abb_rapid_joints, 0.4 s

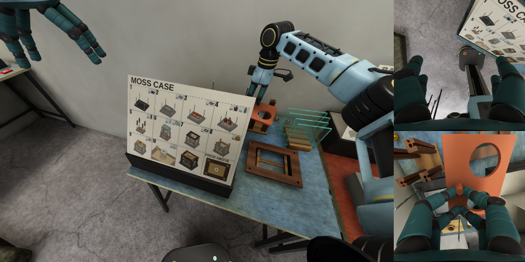R joints 100 41 -90 62 93 -98 -120, 583 -316 254, 1 -1 -100, -78 63 -1, 4, tips 19 -10 130, 19 11 131, -19 5 130, -19 -5 130. L joints 139 29 -112 64 -53 112 -57, 484 216 482, 0 0 -100, 0 -100 0, 112, tips 19 66 131, 19 -66 131, -19 -66 131, -19 66 131. Torso joints 701. Base. Head -8 48. Camera 128 -11 600, 67 -10 -74, -15 -99 0
T_ROB_R: MoveAbsJ [99.7,41.4,-90.4,62.1,93.1,-98.3,-120.0], vmax, fine, tool0;
T_ROB_R: g_MoveTo 4.4;
T_ROB_R: Set_thumb [18.6,-10.0,129.9];
T_ROB_R: Set_index [18.6,10.7,131.2];
T_ROB_R: Set_middle [-18.6,4.7,129.8];
T_ROB_R: Set_ring [-18.6,-4.7,129.8];
T_ROB_L: MoveAbsJ [139.3,29.3,-112.3,63.9,-53.4,112.1,-56.5], vmax, fine, tool0;
T_ROB_L: g_MoveTo 111.7;
T_ROB_L: Set_thumb [18.6,66.1,131.0];
T_ROB_L: Set_index [18.6,-66.1,131.0];
T_ROB_L: Set_middle [-18.6,-66.1,131.0];
T_ROB_L: Set_ring [-18.6,66.1,131.0];
Set_torso [700.6];
Set_base [0.0,0.0,0.0];
Set_head [-8.5,47.6];

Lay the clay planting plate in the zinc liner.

T_ROB_R: MoveAbsJ [99.9,41.8,-90.4,62.9,93.1,-98.6,-119.5], vmax, fine, tool0;
T_ROB_R: g_MoveTo 0.0;
T_ROB_R: Set_thumb [18.6,13.9,116.9];
T_ROB_R: Set_index [18.6,-27.4,104.1];
T_ROB_R: Set_middle [-18.6,-26.7,105.3];
T_ROB_R: Set_ring [-18.6,26.7,105.3];
T_ROB_L: MoveAbsJ [139.7,29.8,-112.2,64.7,-53.3,112.1,-56.2], vmax, fine, tool0;
Set_base [85.8,-45.6,6.4];
